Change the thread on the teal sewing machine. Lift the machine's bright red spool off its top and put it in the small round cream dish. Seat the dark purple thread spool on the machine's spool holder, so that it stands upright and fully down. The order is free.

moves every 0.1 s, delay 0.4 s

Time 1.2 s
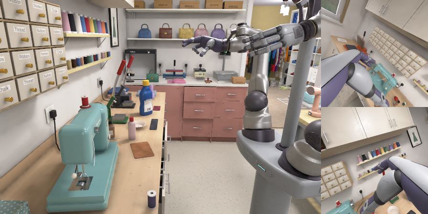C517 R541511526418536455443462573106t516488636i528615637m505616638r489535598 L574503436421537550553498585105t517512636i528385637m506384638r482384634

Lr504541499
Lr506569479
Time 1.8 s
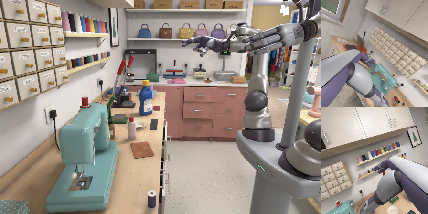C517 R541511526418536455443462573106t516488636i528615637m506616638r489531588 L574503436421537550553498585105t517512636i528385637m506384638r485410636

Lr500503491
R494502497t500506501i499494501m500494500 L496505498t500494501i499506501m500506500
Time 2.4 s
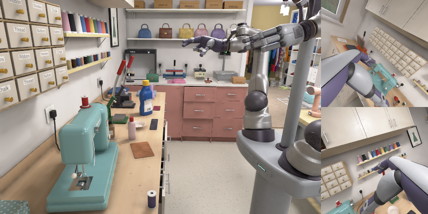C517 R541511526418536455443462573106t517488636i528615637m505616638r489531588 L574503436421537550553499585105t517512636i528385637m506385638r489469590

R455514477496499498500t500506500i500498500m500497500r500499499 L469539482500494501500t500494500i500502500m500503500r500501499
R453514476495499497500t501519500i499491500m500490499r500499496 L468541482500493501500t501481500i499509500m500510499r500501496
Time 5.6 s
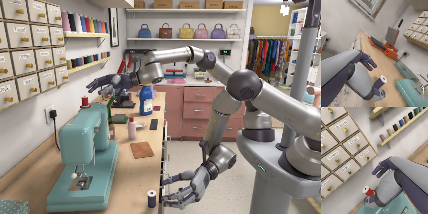C517 R434552466431534436432500573064t517511637i526591638m506592638r489530588 L503615394405531500500500600064t517489637i526408638m506409638r489470588

R493506493t500502499i500498500m500499500 L492504499t500501500i500501500m500501500r500500501
R494505495t500511498i500494499m500495499r500499497 L493503499t499504500i500501500m500499501
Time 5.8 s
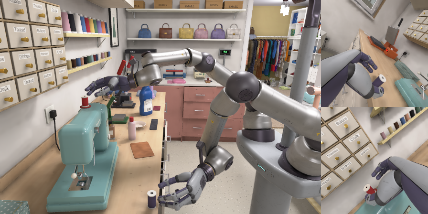C517 R431554463431534436432500573048t517518637i525583638m506583638r489530588 L499616394405531500500500600049t517482637i525416638m506417638r489470588

Rt500502500i500499500m500499500r500501500 Li500501500
R499500499t500508499i500496500m500495499r500500497 L499500500t500499500
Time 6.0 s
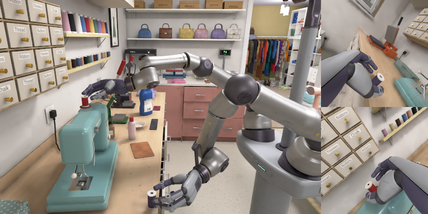C517 R429556461431534436432500573044t517521637i525581638m506581638r489530588 L496617394405531500500500600042t517476637i525417638m505418637r489470587

Rt500496501i500502501m500502501r500501502
hold
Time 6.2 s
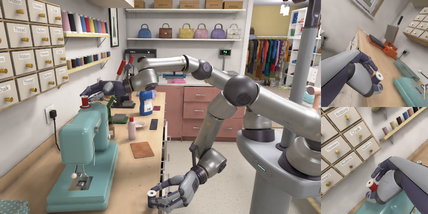C517 R428557459431534436432500573041t517523637i525580638m505580638r489530588 L494618394405531500500500600044t517479637i525418638m505419637r489470588

Rt500499501i500498500m500499501r500500502 Lt500498500i500503500m500503500
R500500501t500508500i499491500m500491500 Lt500492500i499509500m500508500
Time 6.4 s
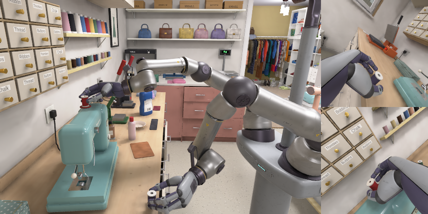C517 R427558459431534436432500573035t517527636i525578637m506578637r489530587 L494618393405531500500500600043t516479636i525419638m506418638r489470588

R499500501t500513500i499487500m500487500 Lt500488500i499512500m500512500
R499500501t500502500i500499500m500499500 Lt500489500i499511500m500512500
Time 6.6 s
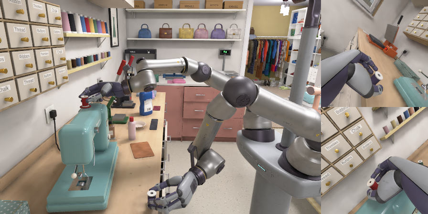C517 R427558459431534436432500573034t517527636i525578638m506578637r489531587 L494618393405531500500500600043t517479637i525419638m506419638r489470588

Rt500505499i500499499m500499499r500499497 Lt500491500i499506500m500505500
Rt500506498i500498498m500499498r500498495 Lt500498499i500502499m500500499
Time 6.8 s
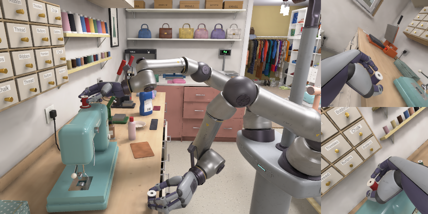C517 R427558459431534436432500573035t517526637i525577638m505577638r489531588 L494618393405531500500500600040t517478637i525421638m505420638r489470588

R500499500t500508498i500495499m500495499 L500499500t501494497i500503498m500501498r500500496
R500493500m500496499r500499495 L500491500m500503498r500502495
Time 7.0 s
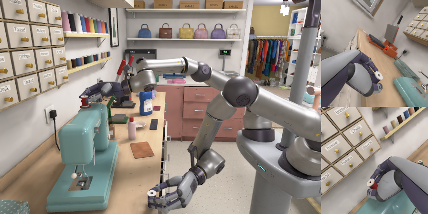C517 R427558459431534436432500573021t517532637i524570639m506570638r489531588 L494618393405531500500500600026t517471637i524428638m506428638r489470588

R500486500r500499495 L499481500t501492498i500505499m500505499r500502495
R500482500r500499495 L497468502500501500500m500504499r500501495
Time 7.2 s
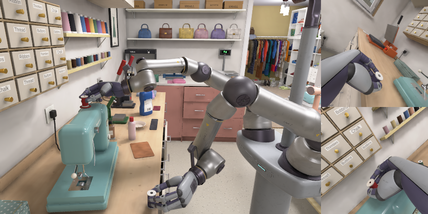C517 R427558459431534436432500573022t517533637i524572638m506571638r489530587 L494618393405531500500500600024t517471638i524430639m505429639r489470588

R501483501r500499495 L493460506500502500500r500501495
R503482508r500499495 L486457512500505500500r500501495
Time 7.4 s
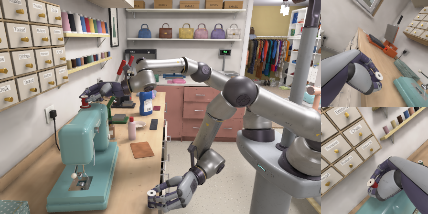C517 R427557459431534436432500573021t516534636i524571638m505570638r489529584 L494618393405531500500500600025t517470637i524429638m505429638r489470586

R506483517500500499500 L480460517500508500500r500501495
R512489531500502499500t501506499r500500497 L475461522500509500500
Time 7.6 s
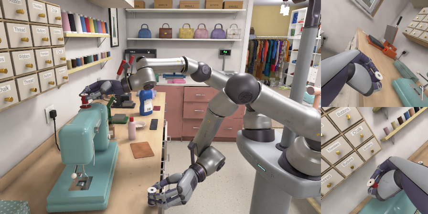C517 R427554459431534436432500573020t516534637i524571638m506570638r489528580 L494613394405531500500500600024t517470636i524429638m506429638r489471583

R516497543501503498500 L473464523500509500500r500500496
R518505548501504498500r500501498 L473466523500509500500
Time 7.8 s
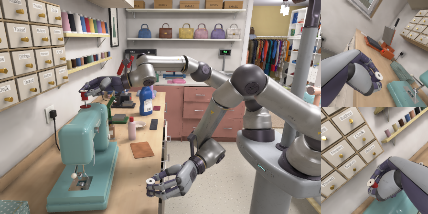C517 R427550460431534436432499573020t516534637i524571638m506570638r489528577 L492603396405531502502500600024t517470636i524430638m506430638r489472580

R519510548502505497500 L472465524500510500500
R518516546502506497500 L473465524500510500500t500493499r500499498
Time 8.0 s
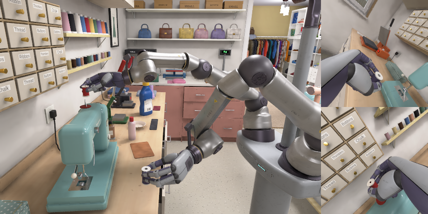C517 R429546464431535437433500574020t516534637i524571638m505570638r489527575 L487595400405531508509500600024t517470636i524430638m505430638r489472577

R517521545502506497500 L473465523500509500500
R517525543502506497500 L472465524500509500500
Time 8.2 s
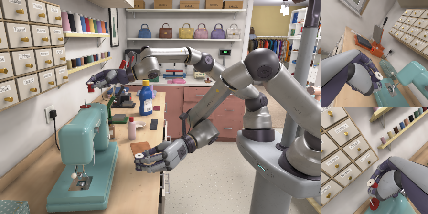C517 R433546475430536439435500576021t517534637i524571638m505570638r489528574 L481587405406531515515500599024t517470636i524430638m505430638r489472575

R516527543502506497500 L472465524500509500500
R515528540502506497500 L473467523500509500500
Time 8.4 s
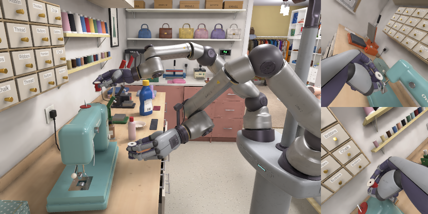C517 R437549485428538442438501578021t517534637i524571638m506570638r489528573 L475579411407531522523500597024t517470636i524430638m505430638r489472574

R515530541502506496500 L472466524500510500500
R516530540502506496500 L471468524500510500500
